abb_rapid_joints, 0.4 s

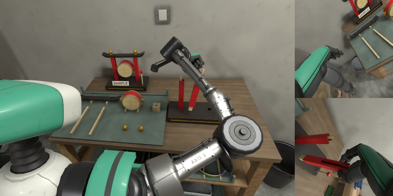R joints 125 65 -82 101 55 -97 15, 585 -410 1031, -4 -59 -81, 100 -3 -3, 18, tips 15 28 124, 24 62 125, 7 62 125, -10 42 56, -22 42 51. L joints 96 98 -32 136 101 -93 42, 379 302 1032, 0 0 -100, -100 0 0, 96, tips 15 12 123, 21 -106 124, 4 -106 125, -12 -107 122, -28 -104 102. Torso joints 120. Base. Camera -79 -332 1436, 78 17 -61, 15 -98 -9
T_ROB_R: MoveAbsJ [125.5,64.7,-82.2,100.8,55.0,-97.4,14.7], vmax, fine, tool0;
T_ROB_R: g_MoveTo 18.4;
T_ROB_R: Set_thumb [15.1,28.4,124.1];
T_ROB_R: Set_index [23.7,61.9,125.1];
T_ROB_R: Set_middle [6.8,61.8,124.8];
T_ROB_R: Set_ring [-10.1,42.3,56.1];
T_ROB_R: Set_little [-21.9,41.7,51.1];
T_ROB_L: MoveAbsJ [95.9,97.6,-31.6,135.8,101.3,-92.9,41.6], vmax, fine, tool0;
T_ROB_L: g_MoveTo 96.0;
T_ROB_L: Set_thumb [15.1,12.0,123.1];
T_ROB_L: Set_index [21.1,-105.7,124.2];
T_ROB_L: Set_middle [4.0,-106.2,125.3];
T_ROB_L: Set_ring [-12.5,-106.9,121.5];
T_ROB_L: Set_little [-28.1,-104.4,102.2];
Set_torso [120.4];
Set_base [0.0,0.0,0.0];

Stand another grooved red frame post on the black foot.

T_ROB_R: MoveAbsJ [123.4,62.9,-88.8,89.5,45.1,-85.9,6.6], vmax, fine, tool0;
T_ROB_R: g_MoveTo 3.5;
T_ROB_R: Set_thumb [17.4,52.5,115.7];
T_ROB_R: Set_index [22.2,49.7,120.9];
T_ROB_R: Set_middle [5.1,50.3,120.0];
T_ROB_R: Set_ring [-10.2,42.5,55.8];
T_ROB_R: Set_little [-21.5,41.7,51.2];
T_ROB_L: MoveAbsJ [95.7,97.9,-31.8,135.9,101.3,-92.6,41.5], vmax, fine, tool0;
Set_torso [121.5];
